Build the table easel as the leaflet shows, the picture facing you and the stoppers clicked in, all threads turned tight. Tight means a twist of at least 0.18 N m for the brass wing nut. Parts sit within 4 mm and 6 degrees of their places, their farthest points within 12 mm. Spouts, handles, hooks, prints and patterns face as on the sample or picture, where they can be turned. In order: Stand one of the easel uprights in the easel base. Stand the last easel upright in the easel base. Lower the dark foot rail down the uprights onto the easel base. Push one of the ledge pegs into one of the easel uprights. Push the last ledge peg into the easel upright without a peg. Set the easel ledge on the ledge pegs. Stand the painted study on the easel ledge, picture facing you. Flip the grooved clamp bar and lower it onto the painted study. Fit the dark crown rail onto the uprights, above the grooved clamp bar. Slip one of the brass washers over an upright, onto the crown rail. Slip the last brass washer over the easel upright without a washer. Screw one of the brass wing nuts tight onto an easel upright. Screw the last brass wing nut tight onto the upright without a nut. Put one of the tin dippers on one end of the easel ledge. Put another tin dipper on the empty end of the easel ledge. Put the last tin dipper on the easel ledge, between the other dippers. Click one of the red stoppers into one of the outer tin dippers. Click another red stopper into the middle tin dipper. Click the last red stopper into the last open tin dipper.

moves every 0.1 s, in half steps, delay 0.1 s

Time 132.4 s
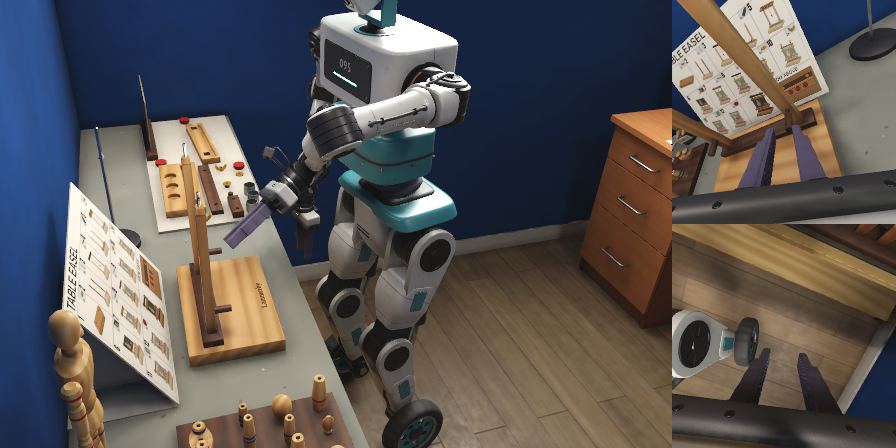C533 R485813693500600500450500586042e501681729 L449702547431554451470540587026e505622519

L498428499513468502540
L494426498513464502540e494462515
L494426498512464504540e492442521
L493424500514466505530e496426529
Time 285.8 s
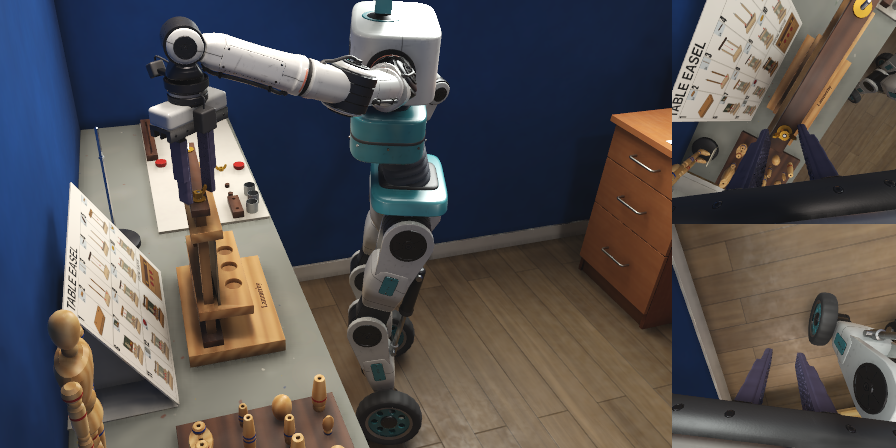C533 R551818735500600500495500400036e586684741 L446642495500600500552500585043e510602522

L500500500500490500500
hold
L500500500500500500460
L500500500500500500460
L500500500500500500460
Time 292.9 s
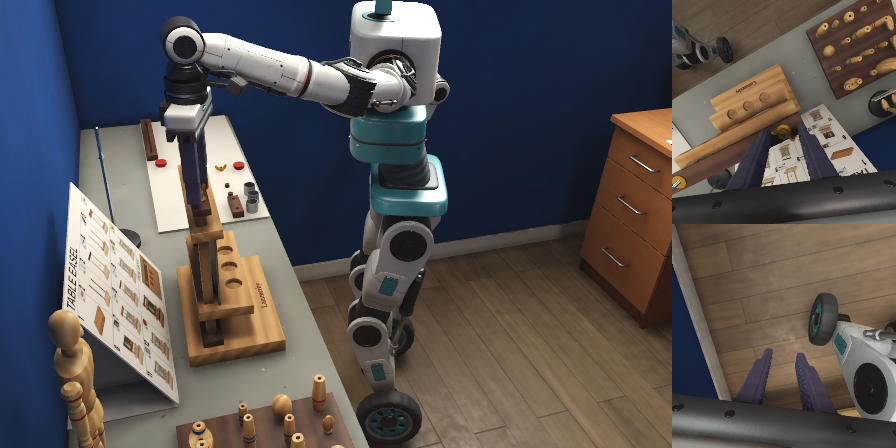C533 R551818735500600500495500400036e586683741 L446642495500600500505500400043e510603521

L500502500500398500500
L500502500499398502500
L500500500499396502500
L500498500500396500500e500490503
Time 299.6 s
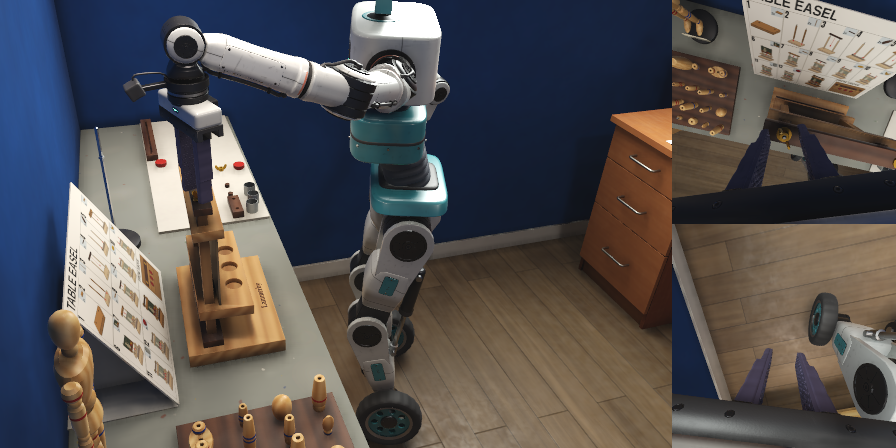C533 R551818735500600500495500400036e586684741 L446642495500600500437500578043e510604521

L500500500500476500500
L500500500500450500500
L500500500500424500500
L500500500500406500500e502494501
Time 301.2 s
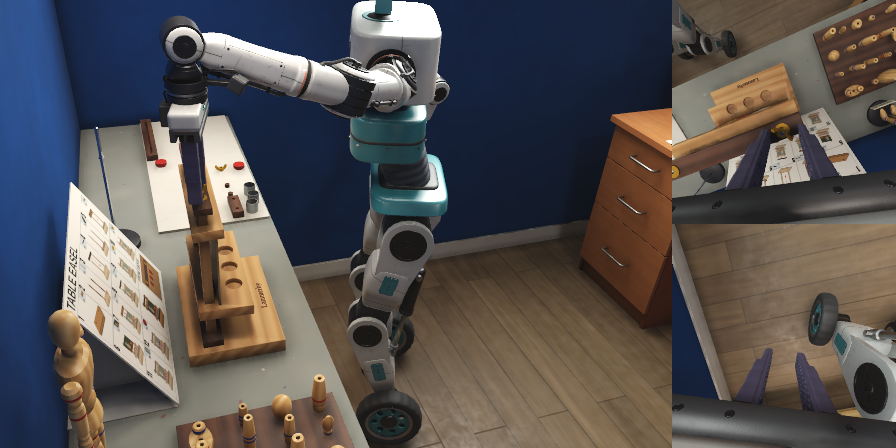C533 R551818735500600500495500400036e586683741 L446642495500600500515500401043e510603521

L500500500500398500500
L500500500499398502500
L500502500498396499500
L500500500500396500500
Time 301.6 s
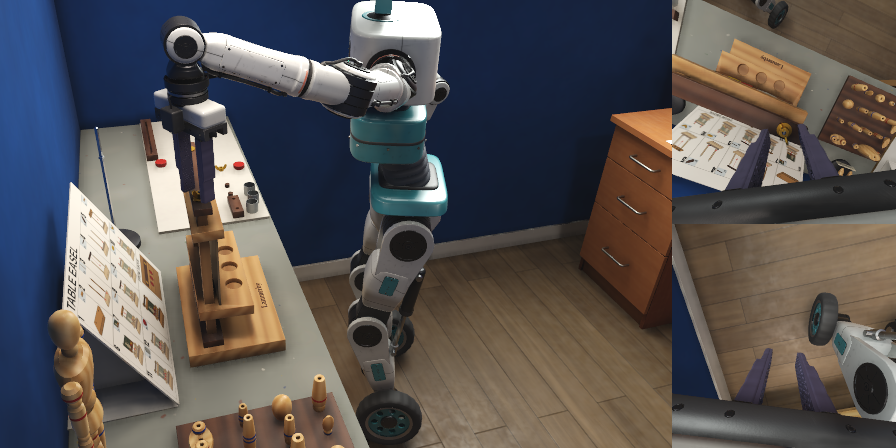C533 R551818735500600500495500400036e586683741 L446642495500600500580500441043e510603521

L499498502500398500500e503494502
L500500500500398500500
L500500500500398500500
L500500500500398500500
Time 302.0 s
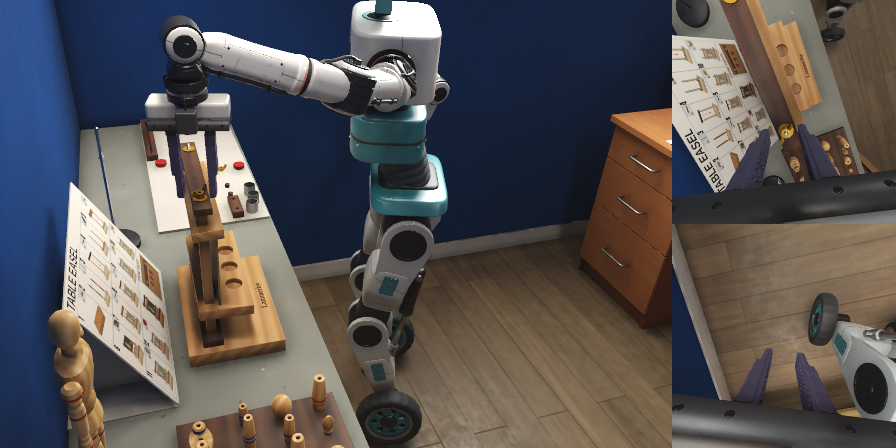C533 R551818735500600500495500400036e586683741 L446642495500600500600500506043e510602522

L501500498500398500500
L500500500500396500500
L500502500500396500500e502494501
L500500500500402500500
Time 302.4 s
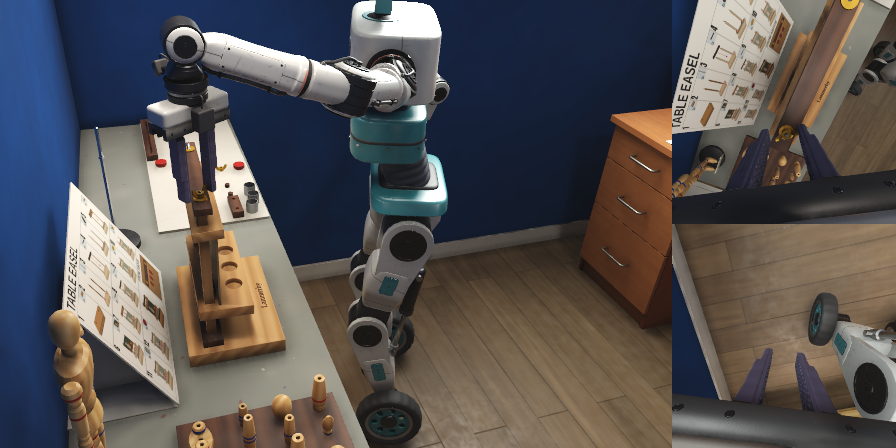C533 R551818735500600500495500400036e586683741 L446642495500600500559500581043e510603521

L500498500500418500500
L500500500500438500500
L500502500500466500500
hold
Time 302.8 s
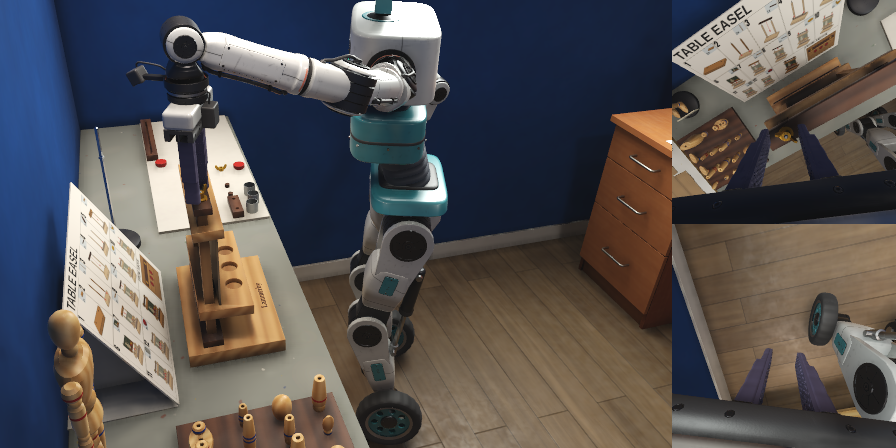C533 R551818735500600500495500400036e586683741 L446642495500600500507500600043e510602522

hold
L500500500500500500460
L500500500500500500460
L500500500500500500460
hold
L500500500500500500465
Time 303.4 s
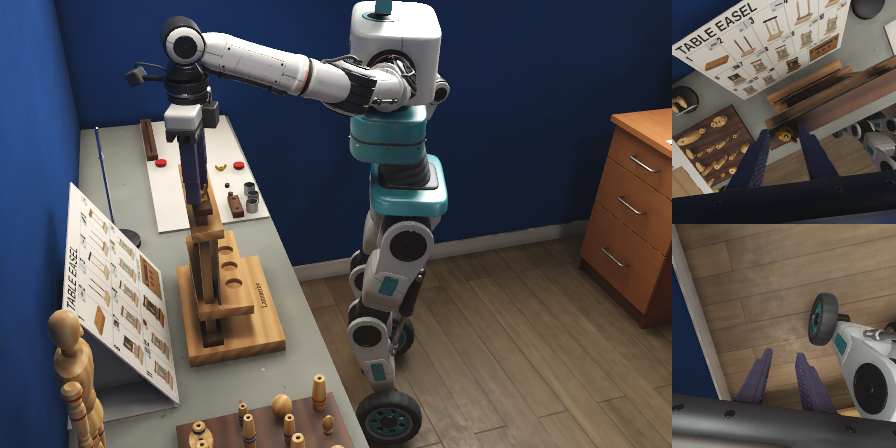C533 R551818735500600500495500400036e586683741 L446642495500600500505500600035e510602522

hold
L500500500500504500500
L500500500500524500500
L500500500500550500500
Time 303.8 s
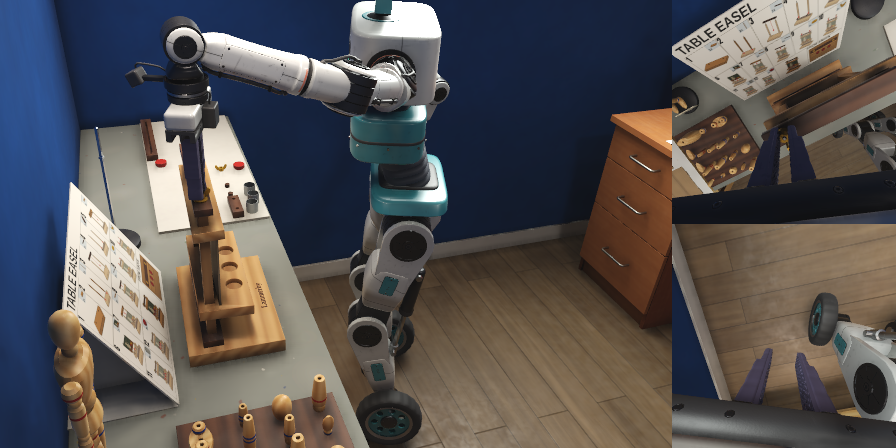C533 R551818735500600500495500400036e586683741 L446642495500600500506500600013e510602522

L500500500500574500500
L501500498500592500500
L501500498500602500500
L500500500500602500500e502494501
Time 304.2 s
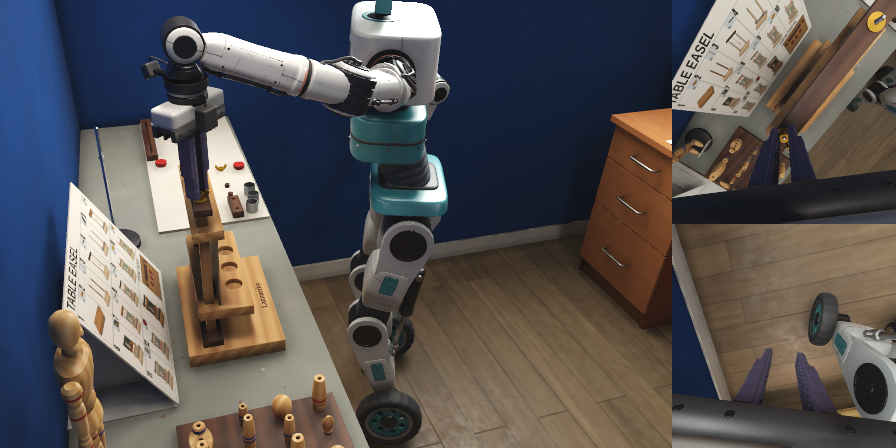C533 R551818735500600500495500400036e586683741 L446642495500600500556500583013e510603521

L500498500500602500500
L500498500500604500500
L498498499500604500500
L500498500500602500500
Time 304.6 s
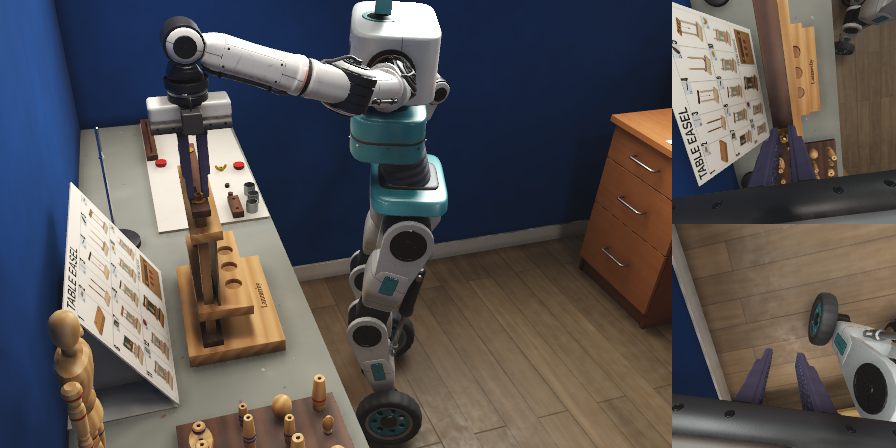C533 R551818735500600500495500400036e586684741 L446642495500600500598500519013e510602522

L500498500500602500500
L500498500500602500500
L500498500500602500500
L499498502500604500500e502494501
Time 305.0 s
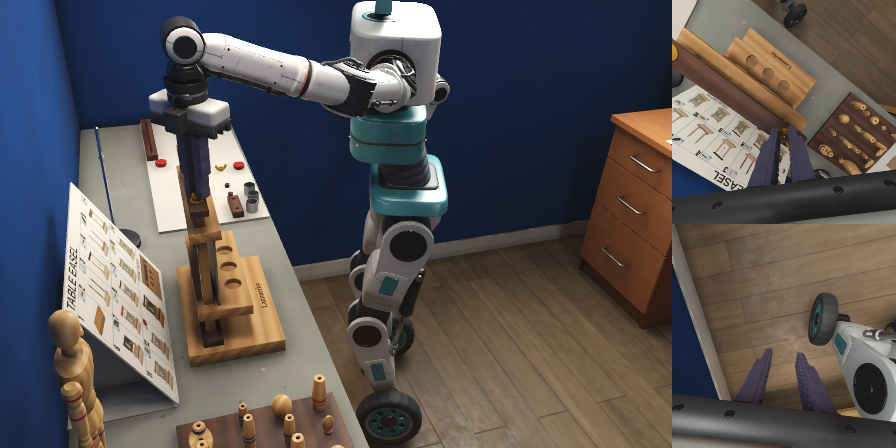C533 R551818735500600500495500400036e586683741 L446642494500600500583499444013e510603521

L499498502500604500500
L499498502500602500500
L499498502501602498500
L499498502501604498500
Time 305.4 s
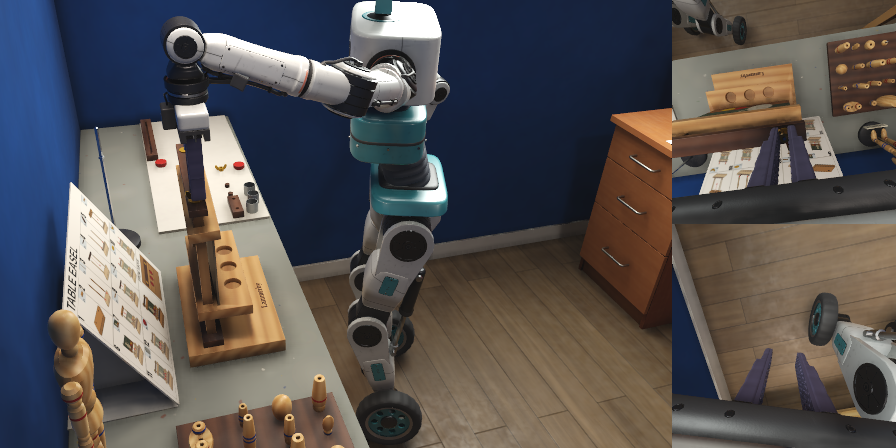C533 R551818735500600500495500400036e586683741 L446642494500600499519499402013e510603521

L500498503500604500500
L500498503502602501500
L499498502503602500500e498494503
L499498502501604498500
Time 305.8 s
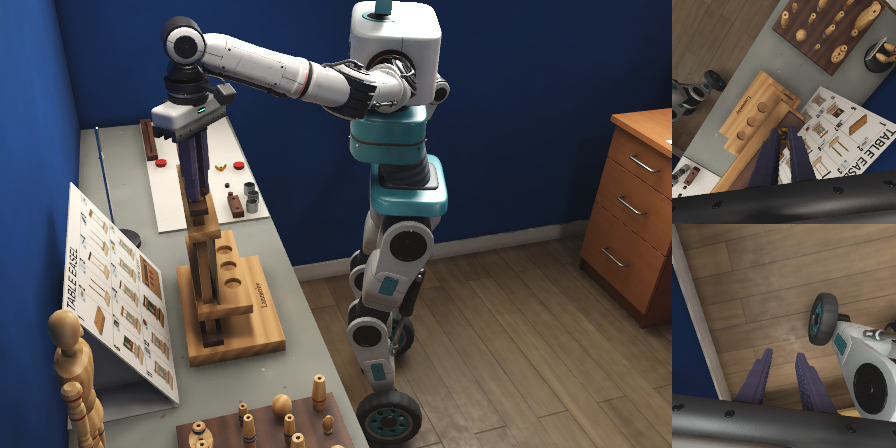C533 R551818735500600500495500400036e586684741 L446642494500600499444499417013e510604521

L500498503501604498500
L500498503501602498500
L502498501501602498500
L502498501501602498500
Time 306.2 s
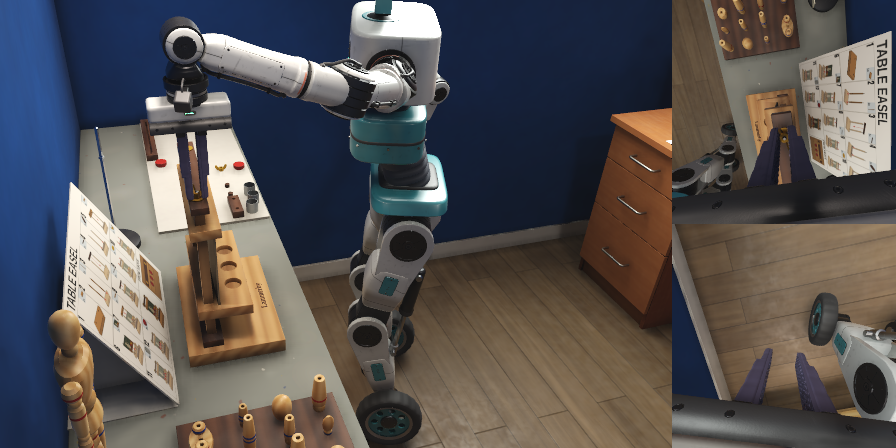C533 R551818735500600500495500400036e586683741 L445642494500600499402500481013e510603521

L503498502501602498500e502494501
L503498502501600498500
L502498501501584498500
L502498501501562498500
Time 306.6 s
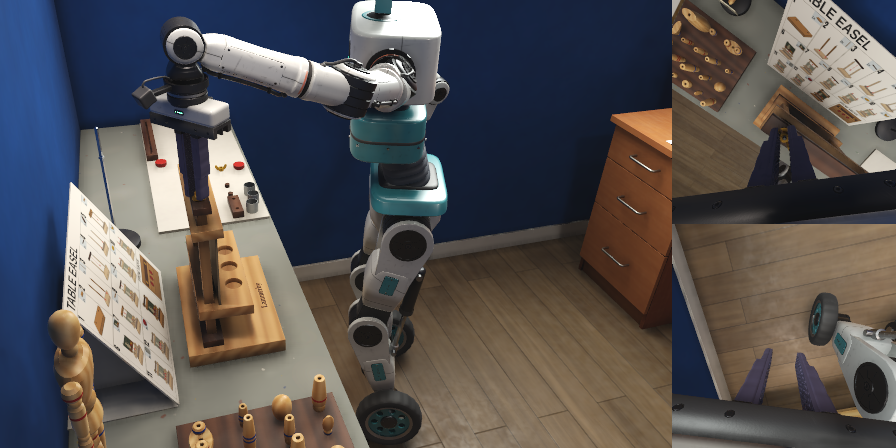C533 R551818735500600500495500400036e585683741 L445642495500600500417500556013e510603521

L502498501500534500500
hold
hold
hold
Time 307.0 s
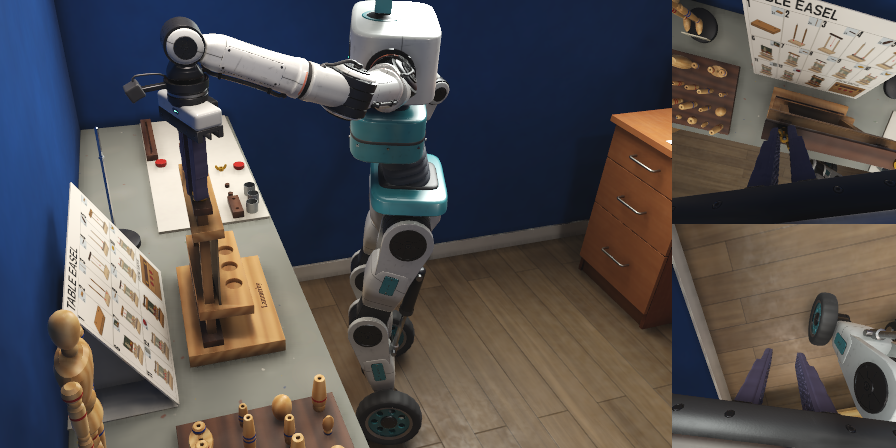C533 R551818735500600500495500400036e585683741 L446642495500600500437500577013e510604521

L500498500498500499530
hold
hold
hold
hold
